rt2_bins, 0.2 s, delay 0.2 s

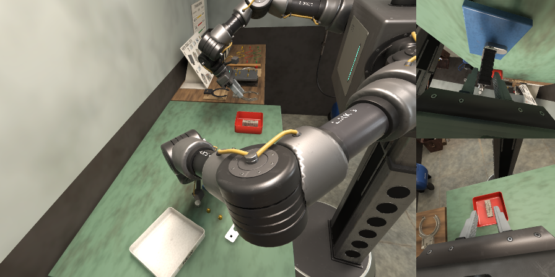R 483 -154 181, -64 -8 -77, -12 99 0, 36. L 450 249 120, -24 -73 -64, 95 -31 0, 34. Camera 299 743 640, 29 -73 -62, -94 -32 -7

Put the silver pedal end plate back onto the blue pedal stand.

0 128 128 128 128 128 128 171 132 140 138 128 128 128 176
